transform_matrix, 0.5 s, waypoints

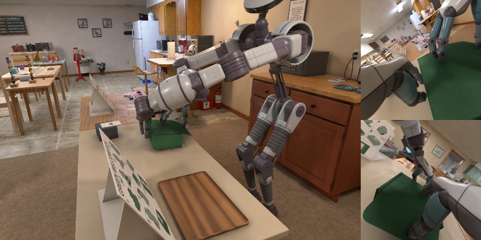R 687 0 94, 29 -3 -96, 95 -10 29, 111, tips 22 -6 153, 30 125 154, 5 125 155. L 858 8 65, 0 -17 -99, 9 98 -17, 24, tips 21 -35 153, 30 -80 155, 6 -80 154. Base. Camera 1126 1207 586, -35 -87 -35, -93 38 -2
right matrix: 0.099 0.953 0.287 0.687 0.995 -0.095 -0.027 0.000 0.001 0.289 -0.957 0.094; gripper: 0.111; thumb: 0.022 -0.006 0.153; index: 0.030 0.125 0.154; middle: 0.005 0.125 0.155
left matrix: -0.996 0.092 -0.002 0.858 0.091 0.981 -0.169 0.008 -0.013 -0.168 -0.986 0.065; gripper: 0.024; thumb: 0.021 -0.035 0.153; index: 0.030 -0.080 0.155; middle: 0.006 -0.080 0.154
base: 0.000 0.000 0.000

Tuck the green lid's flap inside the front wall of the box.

right matrix: 0.098 0.799 0.594 0.679 0.995 -0.081 -0.055 0.001 0.005 0.596 -0.803 0.067; gripper: 0.106; thumb: 0.023 -0.003 0.155; index: 0.030 0.123 0.155; middle: 0.005 0.124 0.155
left matrix: -0.996 0.091 -0.003 0.859 0.090 0.982 -0.169 0.009 -0.013 -0.168 -0.986 0.064; gripper: 0.025
